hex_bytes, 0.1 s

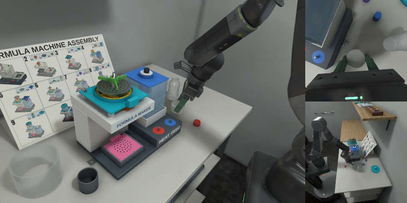R 149 461 709, -33 94 8, 23 0 97, 55. Base. Camera 516, 5 54 84, 100 -9 0

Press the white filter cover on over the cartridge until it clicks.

88E7D76F97DF8008609AA800800800
